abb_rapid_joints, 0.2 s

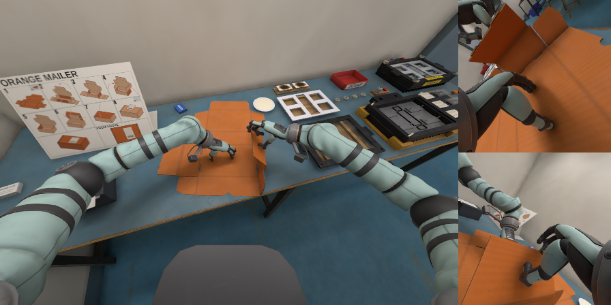R joints 41 53 -39 103 122 -33 -31, 506 -81 129, 8 65 -75, 50 63 60, 30, tips 14 10 91, 13 69 91, 5 37 63. L joints 58 36 -56 88 94 -65 -12, 499 28 13, 1 -1 -100, -18 98 -1, 69, tips 12 3 104, 18 -80 105, 4 -78 104. Torso joints 204. Base. Head 0 46. Camera 157 -1 554, 56 0 -83, 0 -100 0
T_ROB_R: MoveAbsJ [40.7,52.9,-38.9,102.9,121.6,-32.5,-31.2], vmax, fine, tool0;
T_ROB_R: g_MoveTo 30.3;
T_ROB_R: Set_thumb [13.5,10.3,90.6];
T_ROB_R: Set_index [12.7,69.4,91.3];
T_ROB_R: Set_middle [5.3,36.8,62.7];
T_ROB_L: MoveAbsJ [58.2,36.3,-55.6,88.4,93.7,-64.5,-11.5], vmax, fine, tool0;
T_ROB_L: g_MoveTo 69.2;
T_ROB_L: Set_thumb [12.0,3.2,103.8];
T_ROB_L: Set_index [17.6,-79.6,105.1];
T_ROB_L: Set_middle [3.9,-77.6,104.1];
Set_torso [204.2];
Set_base [0.0,0.0,0.0];
Set_head [0.1,45.8];

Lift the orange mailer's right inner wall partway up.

T_ROB_R: MoveAbsJ [48.7,52.3,-49.0,103.3,108.4,-26.0,-20.1], vmax, fine, tool0;
T_ROB_R: g_MoveTo 30.2;
T_ROB_R: Set_thumb [13.7,9.8,90.6];
T_ROB_R: Set_index [12.2,69.4,91.3];
T_ROB_R: Set_middle [5.3,36.7,61.9];
T_ROB_L: MoveAbsJ [57.5,35.7,-55.9,86.9,93.5,-64.0,-12.9], vmax, fine, tool0;
T_ROB_L: g_MoveTo 67.6;
T_ROB_L: Set_thumb [12.9,0.1,104.6];
T_ROB_L: Set_index [17.6,-78.4,105.4];
T_ROB_L: Set_middle [3.9,-80.2,105.4];
Set_torso [203.3];
